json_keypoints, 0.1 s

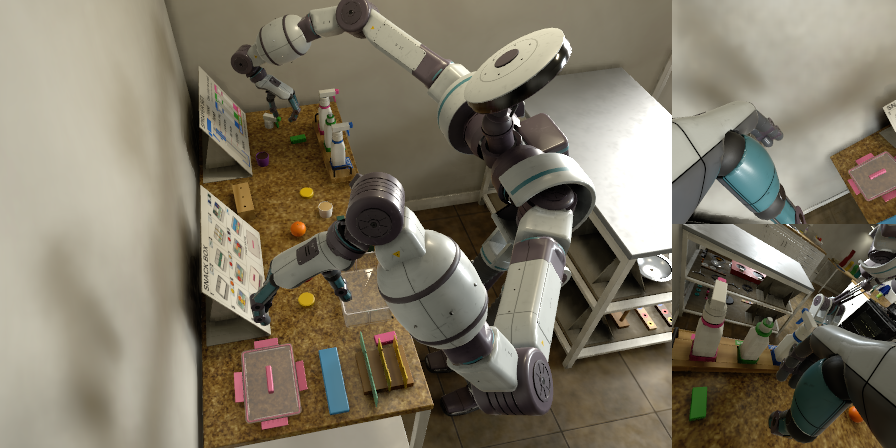R 572 -713 208, 0 1 -100, -85 52 1, 44, tips 21 26 153, 34 90 155, 9 91 154. L 664 446 634, 0 0 -100, -100 0 0, 119, tips 21 14 152, 30 -130 154, 6 -130 154. Base. Camera 702 981 1398, -12 -67 -73, -98 21 -3
{"right": {"points": [572.0, -714.4, 328.5, 599.5, -729.4, 208.3, 544.8, -695.9, 208.7], "thumb": [20.8, 25.8, 153.2], "index": [33.8, 90.1, 154.8], "middle": [8.7, 90.7, 154.3]}, "left": {"points": [664.0, 445.3, 754.3, 594.3, 445.7, 634.4, 733.3, 445.6, 634.2], "thumb": [21.4, 13.5, 151.9], "index": [29.9, -129.6, 153.6], "middle": [5.8, -130.1, 154.5]}, "base": [0.0, 0.0, 0.000]}

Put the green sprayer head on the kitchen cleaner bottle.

{"right": {"points": [583.1, -758.2, 308.9, 614.0, -766.0, 188.9, 551.9, -751.1, 188.9], "thumb": [21.0, 25.7, 153.2]}, "left": {"points": [664.0, 446.8, 753.7, 594.3, 447.0, 633.9, 733.3, 446.8, 633.6]}, "base": [-0.2, 0.0, 0.000]}
